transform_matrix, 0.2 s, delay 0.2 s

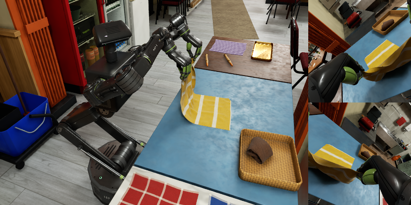R 427 -12 1059, 2 1 -100, 100 -1 2, 0, tips 14 47 123, 22 52 126, 4 50 127, -12 47 122, -27 49 109. L 424 199 1056, 2 0 -100, -100 -1 -2, 0, tips 15 -42 123, 23 -53 127, 5 -42 123, -13 -47 122, -28 -49 109. Base. Camera 712 -1062 1661, -32 75 -58, 93 37 -3
right matrix: 0.013 1.000 0.024 0.427 1.000 -0.013 0.008 -0.012 0.009 0.024 -1.000 1.059; gripper: 0.000; thumb: 0.014 0.047 0.123; index: 0.022 0.052 0.126; middle: 0.004 0.050 0.127; ring: -0.012 0.047 0.122; little: -0.027 0.049 0.109
left matrix: 0.006 -1.000 0.019 0.424 -1.000 -0.006 0.002 0.199 -0.002 -0.019 -1.000 1.056; gripper: 0.000; thumb: 0.015 -0.042 0.123; index: 0.023 -0.053 0.127; middle: 0.005 -0.042 0.123; ring: -0.013 -0.047 0.122; little: -0.028 -0.049 0.109
base: 0.000 0.000 0.000

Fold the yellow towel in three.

right matrix: 0.014 0.979 -0.205 0.361 1.000 -0.013 0.009 -0.010 0.007 -0.205 -0.979 0.990; thumb: 0.021 0.084 0.098; index: 0.018 0.024 0.112; middle: 0.005 0.034 0.118
left matrix: 0.006 -0.979 -0.206 0.357 -1.000 -0.007 0.005 0.199 -0.006 0.206 -0.979 0.987; thumb: 0.021 -0.078 0.101; index: 0.018 -0.024 0.111; middle: 0.005 -0.035 0.118; little: -0.028 -0.050 0.109
